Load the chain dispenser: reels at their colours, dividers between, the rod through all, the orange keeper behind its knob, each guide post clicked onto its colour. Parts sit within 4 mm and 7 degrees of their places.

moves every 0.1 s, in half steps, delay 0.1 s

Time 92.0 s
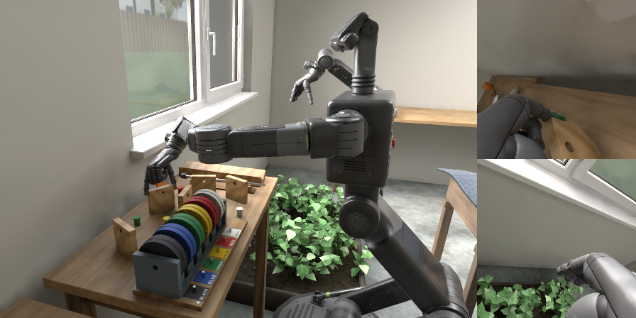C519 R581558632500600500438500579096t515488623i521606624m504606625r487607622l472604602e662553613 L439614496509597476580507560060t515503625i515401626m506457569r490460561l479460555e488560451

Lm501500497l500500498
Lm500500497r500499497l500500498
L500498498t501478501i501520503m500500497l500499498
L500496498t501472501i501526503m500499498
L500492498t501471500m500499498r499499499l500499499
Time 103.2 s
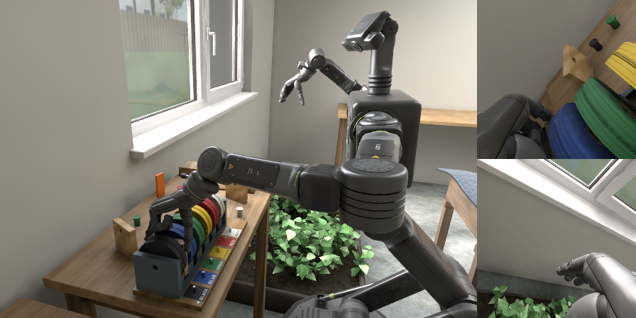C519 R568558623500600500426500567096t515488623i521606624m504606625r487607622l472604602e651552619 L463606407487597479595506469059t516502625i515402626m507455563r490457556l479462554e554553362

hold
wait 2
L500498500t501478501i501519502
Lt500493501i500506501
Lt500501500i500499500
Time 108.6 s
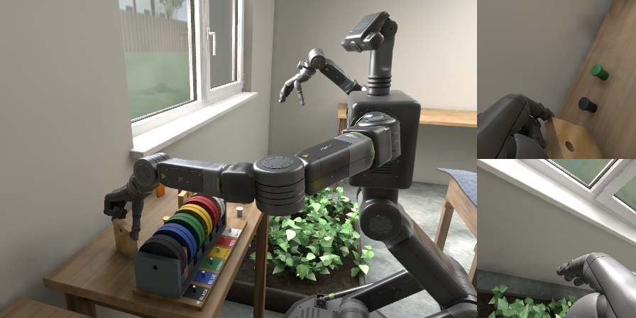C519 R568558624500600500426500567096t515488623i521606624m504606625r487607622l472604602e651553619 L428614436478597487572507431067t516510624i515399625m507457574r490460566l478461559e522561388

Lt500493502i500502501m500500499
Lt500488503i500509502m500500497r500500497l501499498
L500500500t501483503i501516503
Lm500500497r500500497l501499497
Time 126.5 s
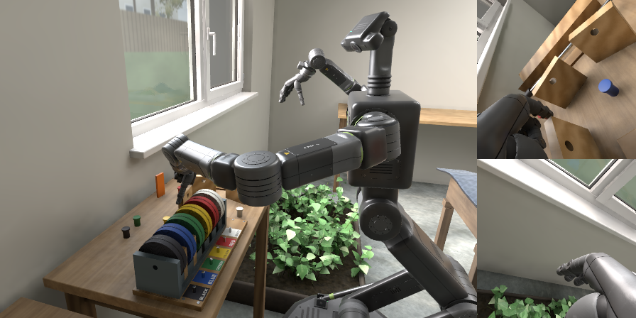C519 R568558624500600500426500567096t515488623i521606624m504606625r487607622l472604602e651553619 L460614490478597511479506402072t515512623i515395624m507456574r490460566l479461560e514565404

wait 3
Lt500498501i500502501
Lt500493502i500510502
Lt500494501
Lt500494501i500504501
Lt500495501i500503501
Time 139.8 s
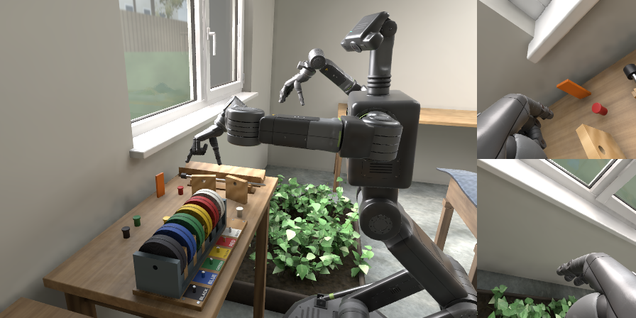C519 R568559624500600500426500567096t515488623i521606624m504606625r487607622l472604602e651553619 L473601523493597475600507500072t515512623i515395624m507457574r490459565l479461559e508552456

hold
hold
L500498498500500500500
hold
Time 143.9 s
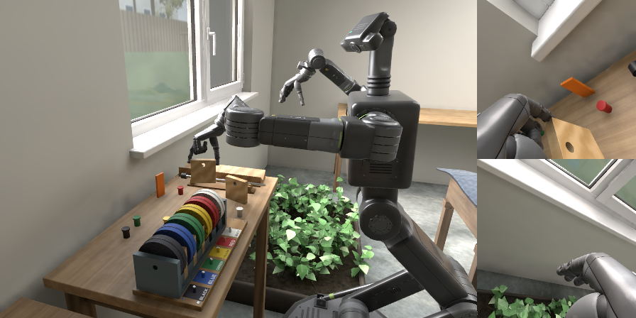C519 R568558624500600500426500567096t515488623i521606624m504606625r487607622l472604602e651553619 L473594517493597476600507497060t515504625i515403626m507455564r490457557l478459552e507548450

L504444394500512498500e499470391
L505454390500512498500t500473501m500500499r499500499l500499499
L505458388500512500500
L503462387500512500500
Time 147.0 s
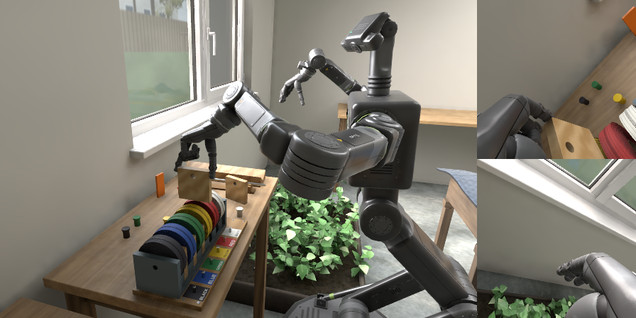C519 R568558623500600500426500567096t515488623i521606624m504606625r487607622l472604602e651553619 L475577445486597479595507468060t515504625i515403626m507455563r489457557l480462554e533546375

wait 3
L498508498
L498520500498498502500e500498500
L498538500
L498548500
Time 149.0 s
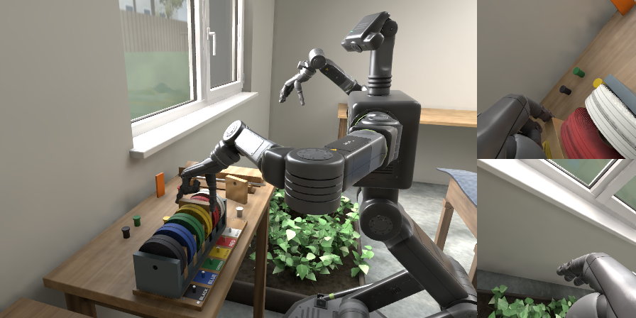C519 R568558623500600500426500567096t515488623i521606624m504606625r487607622l472604602e651553619 L474600445486596477595507469060t515504625i515403626m507455563r489457557l480462554e534553374

L500506498
L500506498
L500506498
L500506500
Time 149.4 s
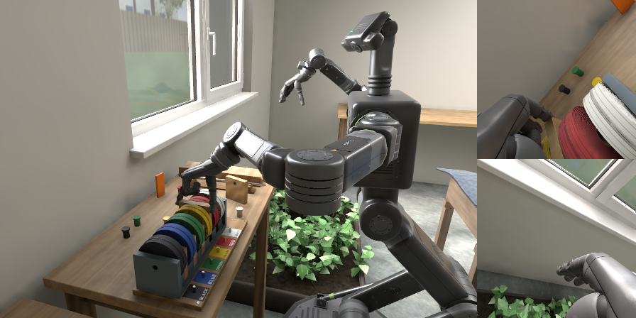C519 R568558623500600500426500567096t515488623i521606624m504606625r487607622l472604602e651553619 L474601444486596477595507469060t515504625i515403626m507455563r489457557l480462554e534553374

L500510500
L500498498
hold
hold
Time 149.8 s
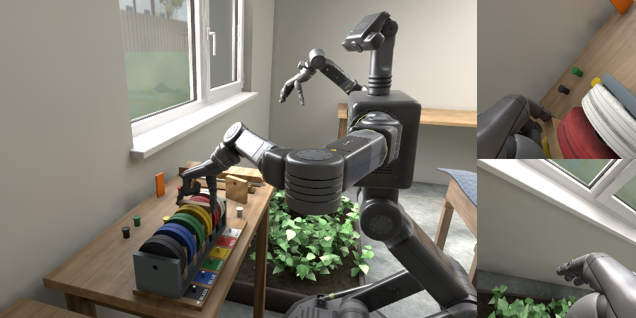C519 R568558624500600500426500567096t515488623i521606624m504606625r487607622l472604602e651553619 L475602445486596477595507469060t515504625i515403626m507455563r489457557l480462554e534553374

hold
hold
hold
L500494500
L498492500
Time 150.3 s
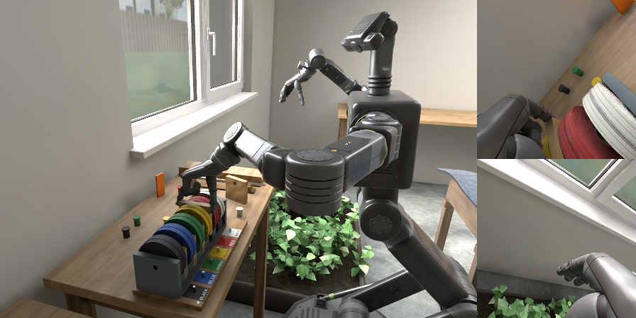C519 R568558624500600500426500567096t515488623i521606624m504606625r487607622l472604602e651553619 L475602444486596477595507469060t515504625i515403626m507455563r489457557l480462554e534553374

L498492500
hold
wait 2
L500498500502500500500
L500500500
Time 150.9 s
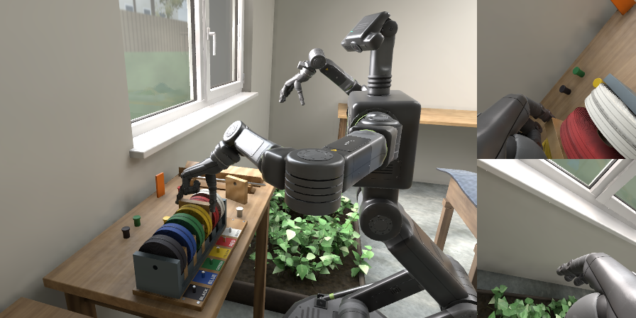C519 R568558623500600500426500567096t515488623i521606624m504606625r487607622l472604602e651553619 L474601445486596477595507469060t515504625i515403626m507455563r489457557l480462554e534553374

L500502500502500498500
L498504500
L498504500
L500504500
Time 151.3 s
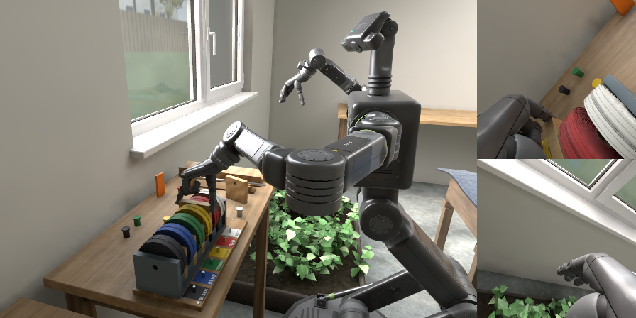C519 R568558623500600500426500567096t515488623i521606624m504606625r487607622l472604602e651553619 L474601445486597479595507469060t515504625i515403626m507455563r489457557l480462554e535553374

L500504500
L500508500
L500510500
L500498498
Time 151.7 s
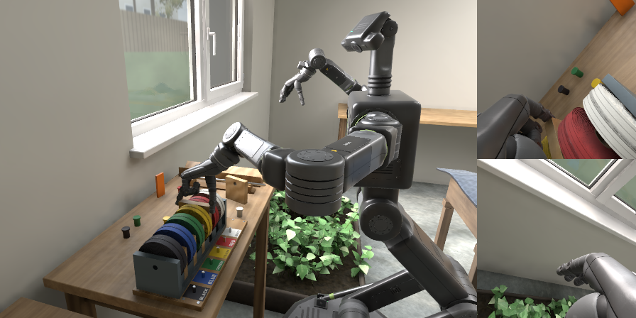C519 R568558624500600500426500567096t515488623i521606624m504606625r487607622l472604602e651553619 L474602445486597479595507469060t514504625i515403626m507455563r489457557l480462554e534553374

hold
hold
hold
hold
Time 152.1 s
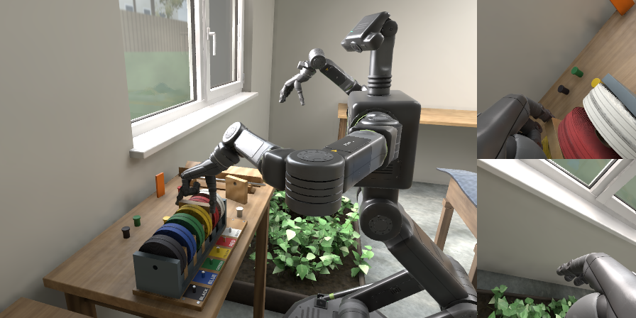C519 R568558623500600500426500567096t515488623i521606624m504606625r487607622l472604602e651553619 L474602445486597479595507469060t515504625i515403626m507455563r489457557l480462554e535553374

hold
L500496500
L500492500
hold
L498494500
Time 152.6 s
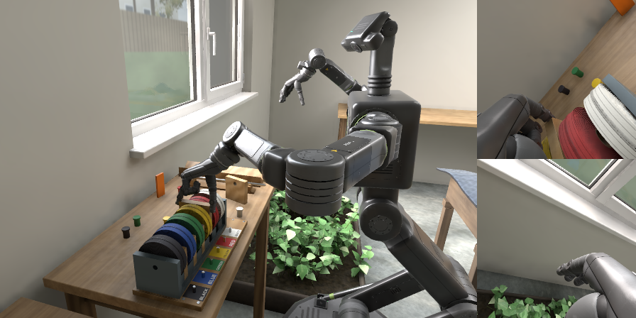C519 R568558623500600500426500567096t515488623i521606624m504606625r487607622l472604602e651553619 L474601445486597479595507469060t515504625i515403626m507455563r489457557l480462554e535553374

hold
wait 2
L500500500
L500502500
L500506500
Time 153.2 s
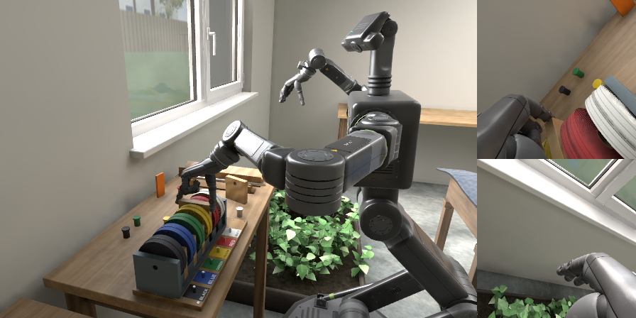C519 R568558623500600500426500567096t515488623i521606624m504606625r487607622l472604602e651553619 L474601445486597479595507469060t515504625i515403626m507455563r489457557l480462554e534553374

L500506498
L498506498
L500506498
L500510500
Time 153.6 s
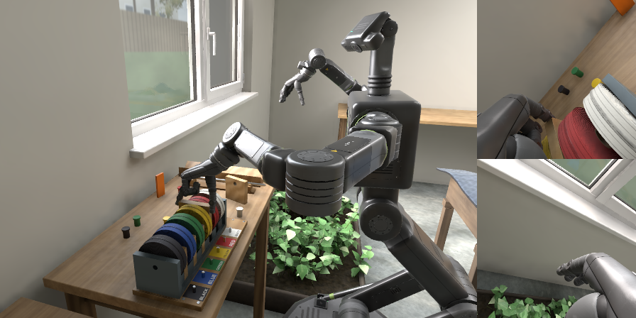C519 R568558623500600500426500567096t515488623i521606624m504606625r487607622l472604602e651553619 L474602445486597479595507469060t515504625i515403626m507455563r489457557l480462554e535554374

L500498500
hold
hold
hold
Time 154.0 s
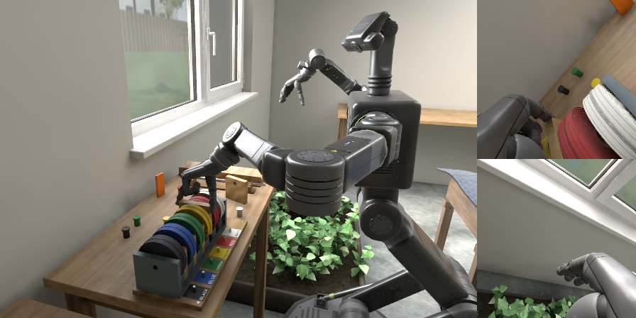C519 R568558623500600500426500567096t515488623i521606624m504606625r487607622l472604602e651553619 L474602445486597479595507469060t515504625i515403626m507455563r489457557l480462554e534554374

hold
hold
L498496500
L498492500
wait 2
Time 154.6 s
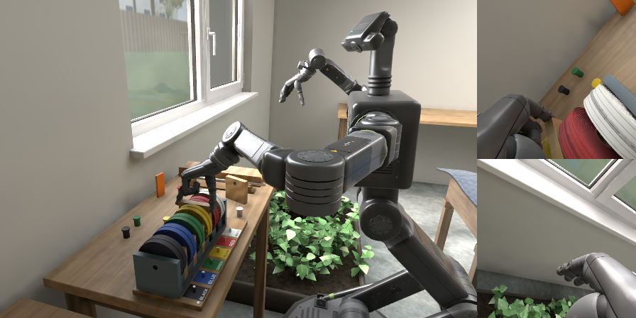C519 R568558623500600500426500567096t515488623i521606624m504606625r487607622l472604602e651553619 L474601445486597479595507469060t515504625i515403626m507455563r489457557l480462554e534553374

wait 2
L500500498
L500504498
L500506498502500498500
L500506500
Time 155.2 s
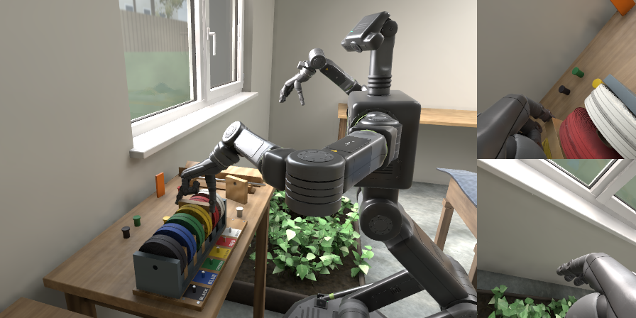C519 R568558623500600500426500567096t515488623i521606624m504606625r487607622l472604602e651553619 L474601445486597479595507469060t515504625i515403626m507455563r489457557l480462554e535553374

L500506500
L500508500
L498498500
L500498500
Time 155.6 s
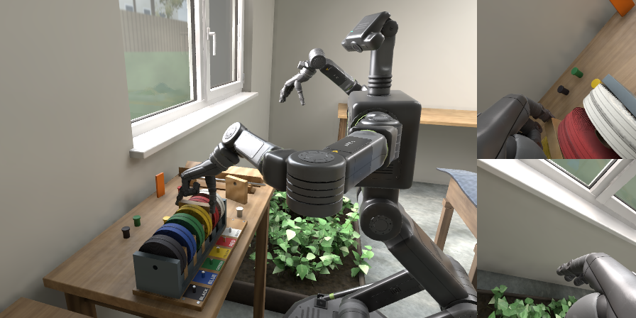C519 R568558623500600500426500567096t515488623i521606624m504606625r487607622l472604602e651553619 L474602445486597480595507469060t514504625i515403626m507455563r489457557l480462554e535554374

hold
L500500498
hold
hold
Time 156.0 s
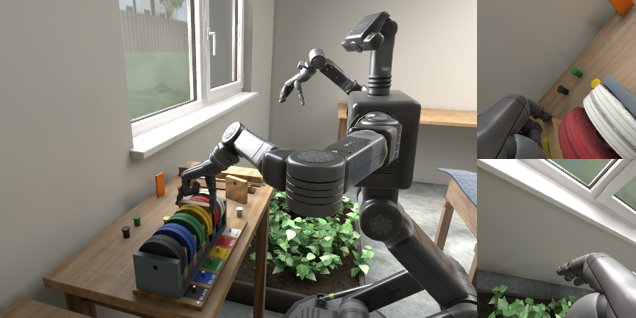C519 R568558623500600500426500567096t515488623i521606624m504606625r487607622l472604602e651553619 L474602445487597480595506469060t515504625i515403626m507455563r489457557l480462554e535554374

L500496500
L500492500
hold
hold
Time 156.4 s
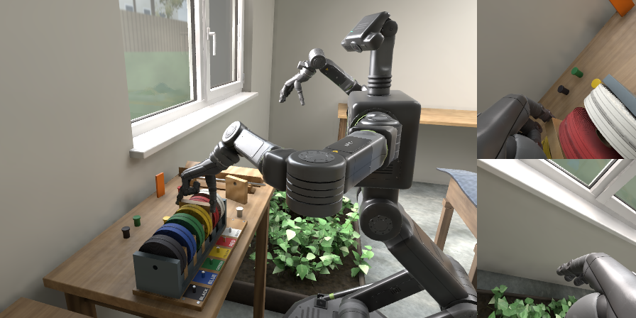C519 R568558623500600500426500567096t515488623i521606624m504606625r487607622l472604602e651553619 L474601445487597480595506469060t515504625i515403626m507455563r489457557l480462554e535553374

hold
L498498500
L498500500
L498502500
L500504500
L500504500
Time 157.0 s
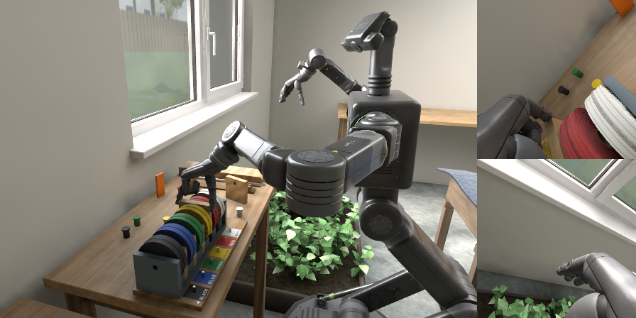C519 R568558623500600500426500567096t515488623i521606624m504606625r487607622l472604602e651553619 L474601445487597480595506469060t515504625i515403626m507455563r489457557l480462554e535554374

L500506498
L500508498
L500510498498498500500
L500498500500500500500
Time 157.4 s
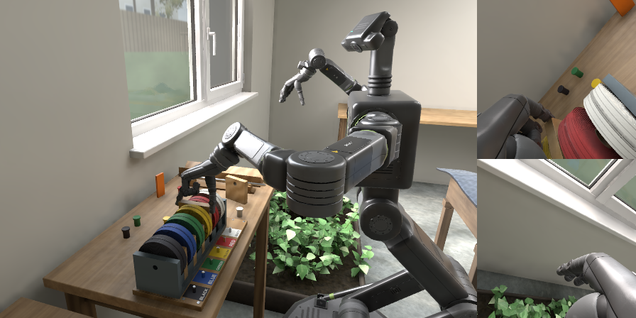C519 R568558623500600500426500567096t515488623i521606624m504606625r487607622l472604602e651553619 L474602445486597480595507469060t514504625i515403626m507455563r489457557l480462554e535554374

hold
hold
L498500498
hold
hold
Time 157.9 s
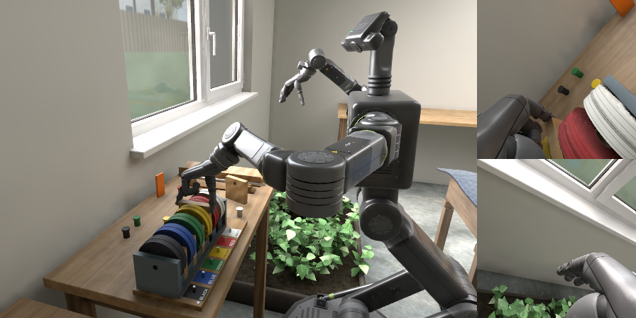C519 R568558623500600500426500567096t515488623i521606624m504606625r487607622l472604602e651553619 L474602445486597480595507469060t515504625i515403626m507455563r489457557l480462554e535554374

L500496500498498500500
L500492500
L500492500500500500500
hold
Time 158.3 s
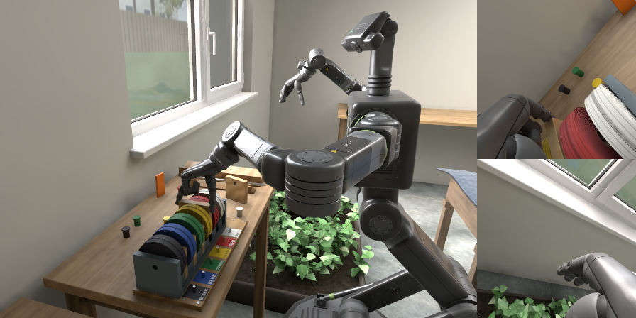C519 R568558623500600500426500567096t515488623i521606624m504606625r487607622l472604602e651553619 L474601445487597479595506470060t515504625i515403626m507455563r489457557l480462554e534554374

hold
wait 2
L500500502
L500504502
L500506502
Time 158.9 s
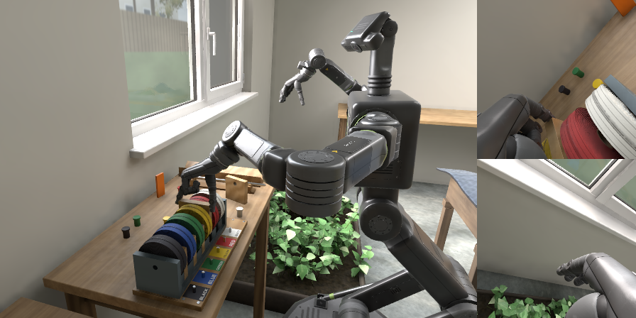C519 R568558623500600500426500567096t515488623i521606624m504606625r487607622l472604602e651553619 L474601445487597479595507470060t515504625i515403626m507455563r489457557l480462554e535554374

L500506500
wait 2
L500504498
hold
L500500498
hold
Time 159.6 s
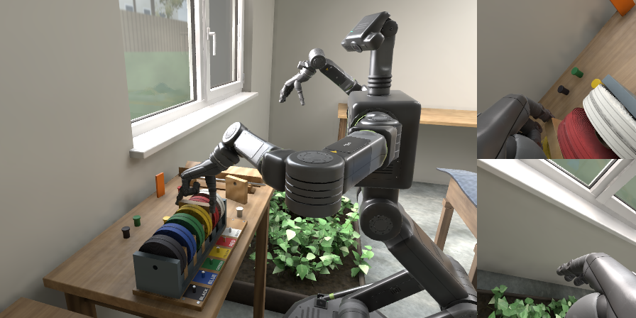C519 R568558624500600500426500567096t515488623i521606624m504606625r487607622l472604602e651553619 L474602445487597479595507470060t514504625i515403626m507455563r489457557l480462554e534554374

L498502498
hold
L500500498
L500500498
L500502498
L498502498
L498500498
hold
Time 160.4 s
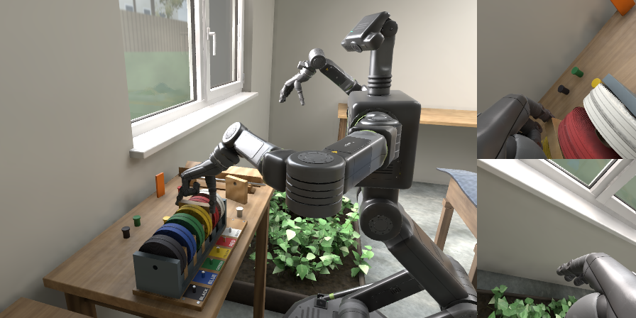C519 R568558624500600500426500567096t515488623i521606624m504606625r487607622l472604602e651553619 L474602445487597479595507470060t515504625i515403626m507455563r489457557l480462554e535554374

L500502500
L500502500
L500500498
L498500498
L498502498
hold
L500500498
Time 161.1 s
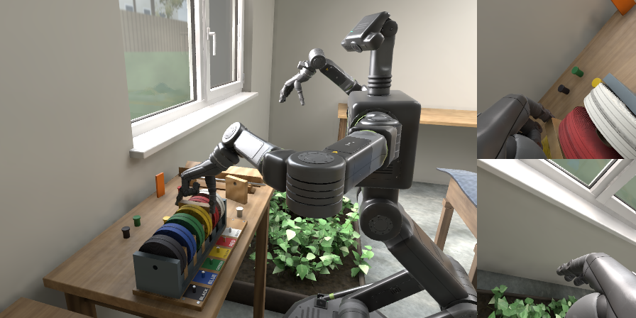C519 R568558624500600500426500567096t515488623i521606624m504606625r487607622l472604602e651553619 L474602444487597479595507470060t515504625i515403626m507455563r489457557l480462554e535554374

hold
L498502500
L498502500
L498498498
L498500498
L498502498
hold
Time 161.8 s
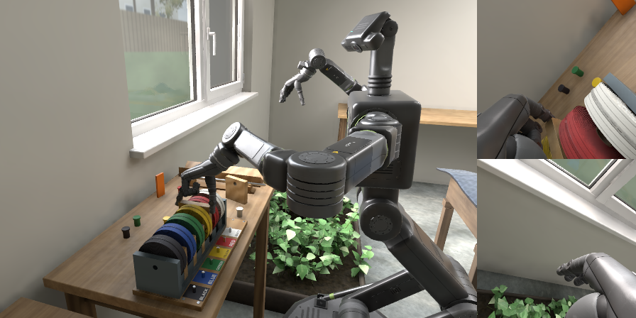C519 R568558624500600500426500567096t515488623i521606624m504606625r487607622l472604602e651553619 L474602444487597479595507470060t515504625i515403626m507455563r489457557l480462554e535554374

L500500500
hold
L498502500
L498502498
L498500498
hold
L498502498
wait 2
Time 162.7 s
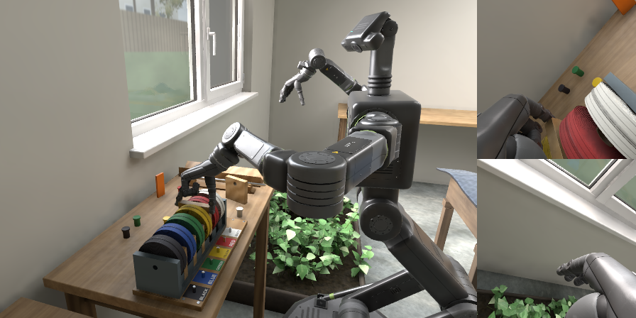C519 R568558624500600500426500567096t515488623i521606624m504606625r487607622l472604602e651553619 L474602444487597479595507470060t515504625i515403626m507455563r489457557l480462554e535554373

hold
L500502500
L500504502
L499506504
L500512502
L500516500
L498498498
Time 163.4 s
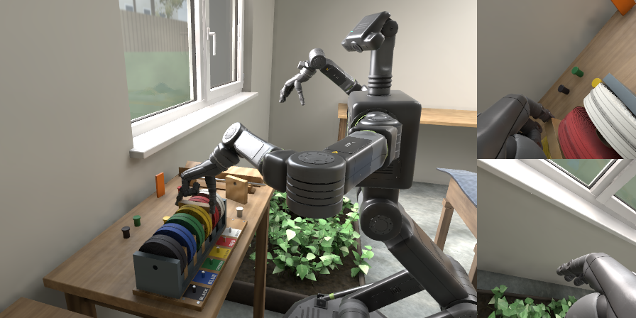C519 R568558624500600500426500567096t515488623i521606624m504606625r487607622l472604602e651553619 L474602444486597479595507470060t513504624i514403626m507455563r489457557l480462554e535554374

L498498498
hold
hold
hold
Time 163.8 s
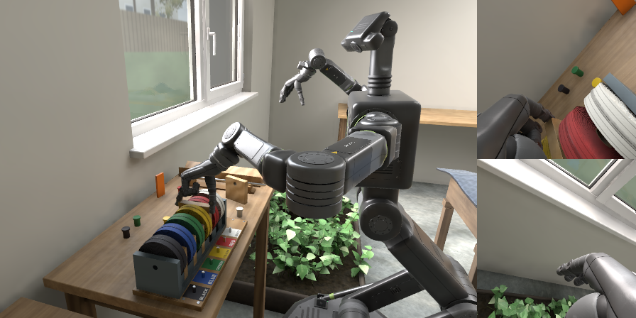C519 R568558623500600500426500567096t515488623i521606624m504606625r487607622l472604602e651553619 L474602444487597479595507470060t515504625i515403626m507455563r489457557l480462554e535554374

hold
L500496500
L500492500
hold
hold
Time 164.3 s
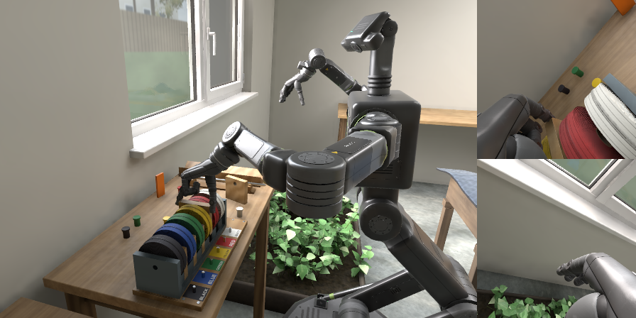C519 R568558623500600500426500567096t515488623i521606624m504606625r487607622l472604602e651553619 L474601444487597479595507470060t515504625i515403626m507455563r489457557l480462554e535554374

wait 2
L498500500498500500500
L498502500
L500504500
L500504500
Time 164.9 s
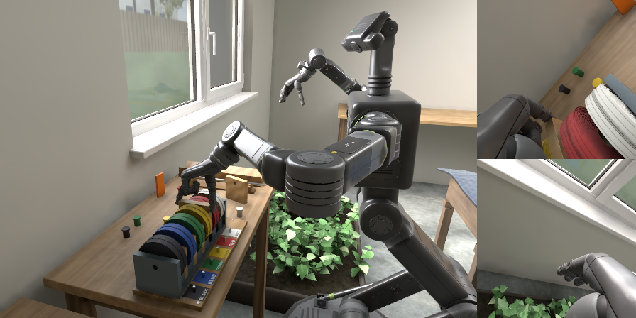C519 R568558623500600500426500567096t515488623i521606624m504606625r487607622l472604602e651553619 L474601444487597478595506470060t515504625i515403626m507455563r489457557l480462554e534554374

L500506500500500502500
L500508500
L500512498
L498498498
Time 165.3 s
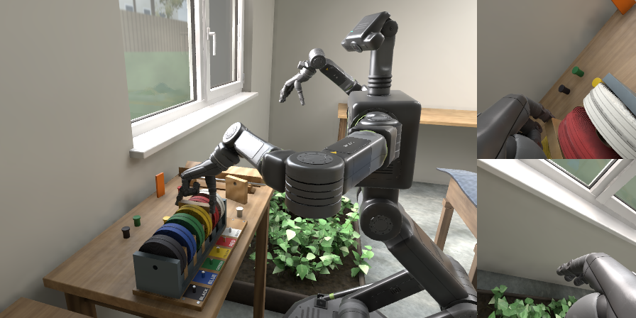C519 R568558623500600500426500567096t515488623i521606624m504606625r487607622l472604602e651553619 L474602445486597478595507470060t514504624i515403626m507455563r489457557l480462554e534555374

hold
hold
hold
hold
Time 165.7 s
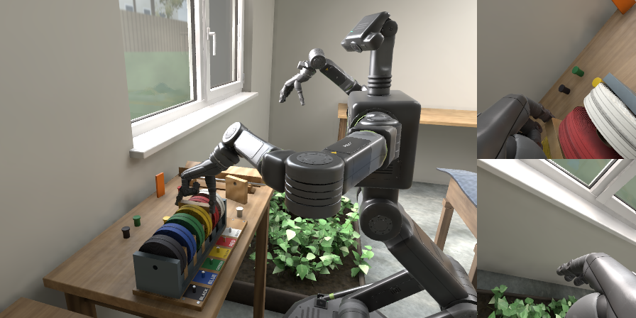C519 R568558623500600500426500567096t515488623i521606624m504606625r487607622l472604602e651553619 L474602444486597478595507470060t515504625i515404626m507455563r489457557l480462554e535554374

L500500500
L500498500
L500494500
L500490500
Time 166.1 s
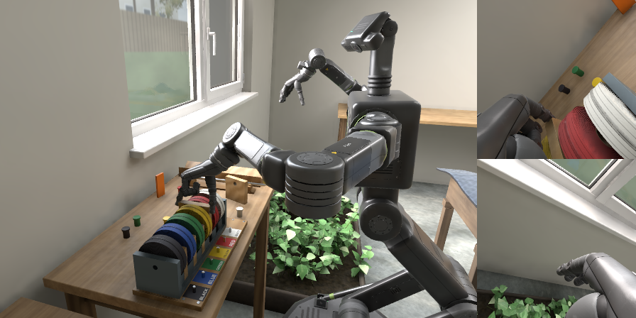C519 R568558624500600500426500567096t515488623i521606624m504606625r487607622l472604602e651553619 L474602444486597478595507470060t515504625i515404626m507455563r489457557l480462554e534555374

hold
hold
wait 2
L500500498498500500500
L500502498498500502500
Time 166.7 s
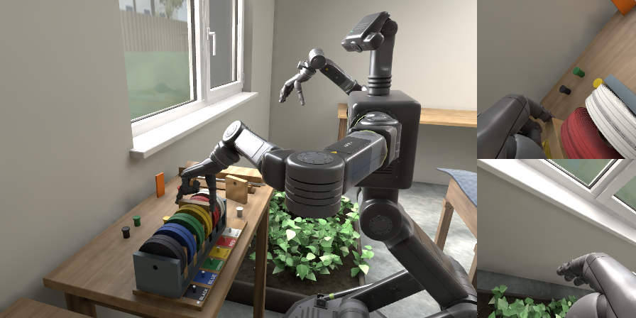C519 R568558623500600500426500567096t515488623i521606624m504606625r487607622l472604602e651553619 L474601444486597478595507470060t515504625i515404626m507455563r489457557l480462554e534554374

L500502500
L500504500
L500504500
L500504500
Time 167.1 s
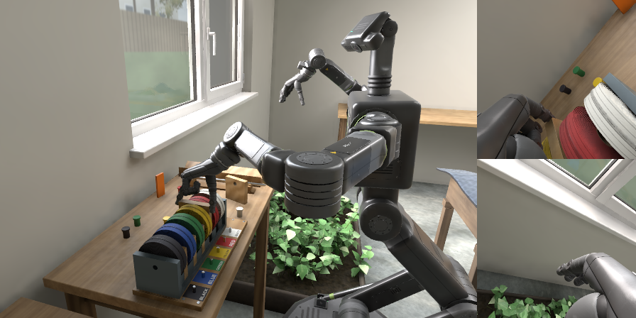C519 R568558623500600500426500567096t515488623i521606624m504606625r487607622l472604602e651553619 L474601444485596477595507470060t515504625i515404626m507455563r489457557l480462554e534554374

L500506500
L500508500
L498510498
L498510498
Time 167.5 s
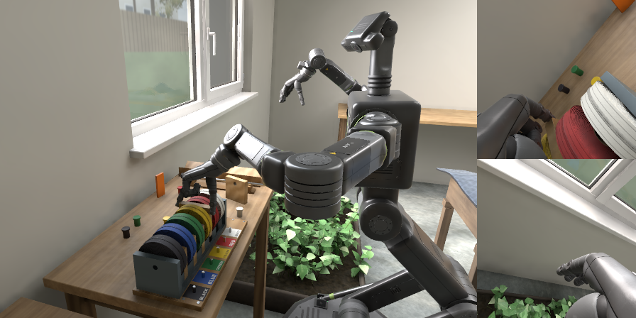C519 R568558623500600500426500567096t515488623i521606624m504606625r487607622l472604602e651553619 L474603445485596477595507470060t515504625i515404626m507455563r489457557l480462554e534555374

L498510498
L500510500
L500510500
L500510500
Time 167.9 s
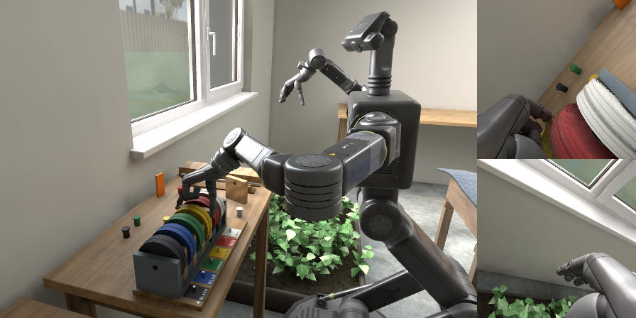C519 R568558623500600500426500567096t515488623i521606624m504606625r487607622l472604602e651553619 L474605444485596477595507470060t515504625i515404626m507455563r489457557l480462554e534556374

L500510500
L500510500
hold
hold
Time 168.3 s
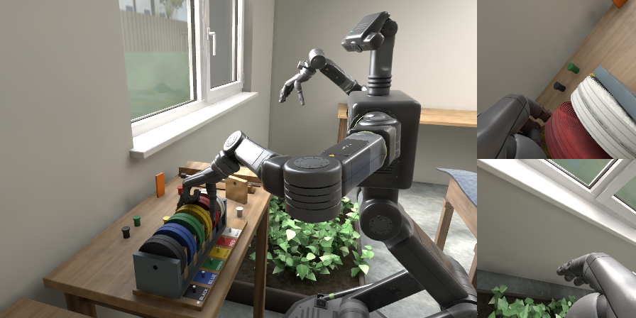C519 R568558623500600500426500567096t515488623i521606624m504606625r487607622l472604602e651553619 L474607444485596477595507470060t515504625i515404626m507455563r489457557l480462554e534556374

hold
Lt501479502i501520502l499500500
L500496500t500493501i500507501l499500500
Lt500501500i500499500l501500500
Lt500501500i500499500l501500500
Lt500501500i500499500
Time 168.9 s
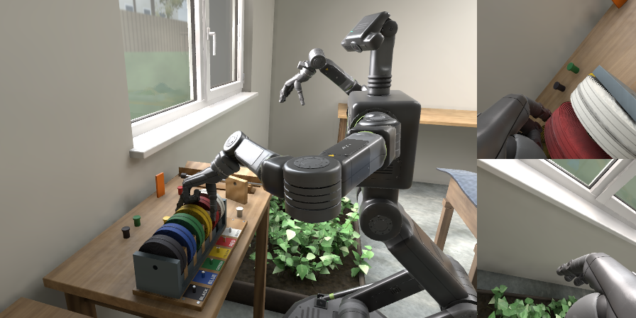C519 R568558623500600500426500567096t515488623i521606624m504606625r487607622l472604602e651553619 L474607445485596477595507470063t515506624i515401626m507455563r489457556l479462554e534556374

Lt500502500i500499500m500500501r500500501l501500501
Lt500506499i500495499m500501503r500501502
Li500495499m500500506r501503503l501500502
Li500495498m500501507r501503504l500499504
